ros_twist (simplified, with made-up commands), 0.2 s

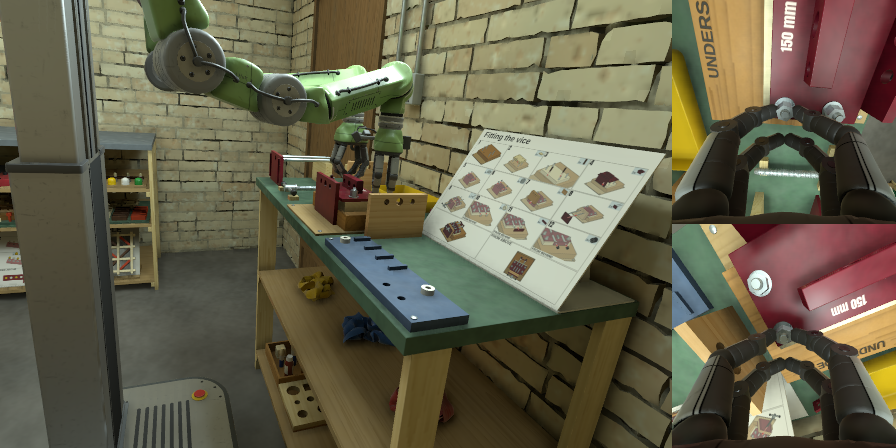R 576 -90 951, 0 0 -100, 39 92 0, 12, tips 19 -14 146, 18 14 147, -18 7 143, -18 -5 143. L 560 95 949, 0 0 -100, -100 -6 0, 13, tips 18 15 146, 18 -14 147, -18 -6 144, -18 8 144. Base. Camera 92 -975 1153, 37 88 -29, 93 -36 8

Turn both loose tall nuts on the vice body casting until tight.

right_twist: {linear: {x: -0.022, y: -0.028, z: -0.001}, angular: {x: 0.00, y: 0.00, z: -2.01}}
right_gripper: {position: 0.000}
right_thumb: {thumb_x: 0.000, thumb_y: 0.014, thumb_z: -0.008}
right_index: {index_x: 0.000, index_y: -0.019, index_z: -0.012}
right_middle: {middle_x: 0.000, middle_y: -0.012, middle_z: -0.005}
right_ring: {ring_x: 0.000, ring_y: 0.006, ring_z: -0.002}
left_twist: {linear: {x: 0.034, y: -0.009, z: 0.000}, angular: {x: 0.00, y: 0.03, z: -1.99}}
left_gripper: {position: 0.000}
left_thumb: {thumb_x: 0.000, thumb_y: -0.038, thumb_z: -0.022}
left_index: {index_x: 0.000, index_y: 0.052, index_z: -0.036}
left_middle: {middle_x: 0.000, middle_y: 0.044, middle_z: -0.029}
left_ring: {ring_x: 0.000, ring_y: -0.046, ring_z: -0.031}
cmd_vel: {linear: {x: 0.000, y: 0.000}, angular: {z: 0.00}}
